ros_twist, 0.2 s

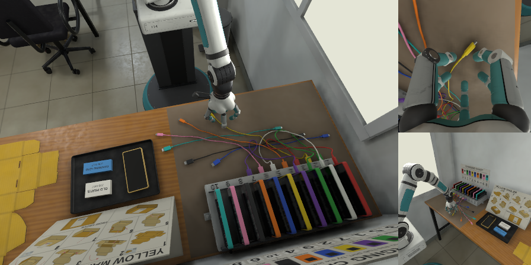R 584 157 844, 10 6 -99, -22 97 4, 61, tips 0 -39 147, 37 -12 147, 23 31 146, -23 31 147, -37 -12 146. Base. Camera 953 2 1599, -38 6 -92, 20 98 -2

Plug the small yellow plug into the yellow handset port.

twist: {linear: {x: 0.003, y: 0.000, z: 0.024}, angular: {x: 0.00, y: 0.00, z: 0.00}}
gripper: {position: 0.061}
thumb: {thumb_x: 0.000, thumb_y: 0.000, thumb_z: 0.000}
index: {index_x: 0.000, index_y: 0.000, index_z: 0.000}
middle: {middle_x: 0.000, middle_y: 0.000, middle_z: 0.000}
ring: {ring_x: 0.000, ring_y: 0.000, ring_z: 0.000}
little: {little_x: 0.000, little_y: 0.000, little_z: 0.000}
cmd_vel: {linear: {x: 0.000, y: 0.000}, angular: {z: 0.00}}
